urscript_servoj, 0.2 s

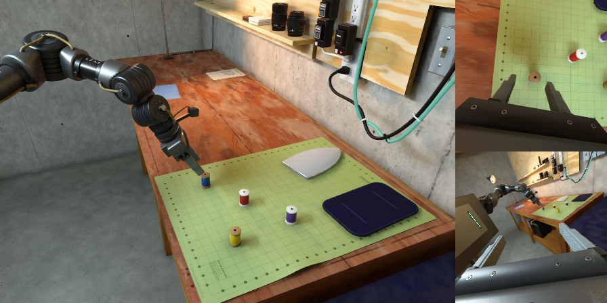R joints 65 43 -48 102 -49 45 -108, 487 -100 1161, -25 96 -10, 97 24 -11, 110. L joints 47 106 -60 104 -52 -12 -51, 361 737 976, 40 32 -86, 62 -79 0, 60. Torso joints 730. Camera 768 69 1489, -36 78 -52, 91 41 -2
servoj([1.1396, 0.7540, -0.8379, 1.7861, -0.8601, 0.7930, -1.8871]) # right
rq_move(0) # right
servoj([0.8128, 1.8523, -1.0531, 1.8113, -0.9064, -0.2101, -0.8917]) # left
rq_move(115) # left
set_torso([0.730])

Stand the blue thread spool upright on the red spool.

servoj([1.1384, 0.7559, -0.8364, 1.7887, -0.8594, 0.7934, -1.8862]) # right
servoj([0.7842, 1.7817, -1.0980, 1.7422, -0.8294, -0.2286, -0.9428]) # left
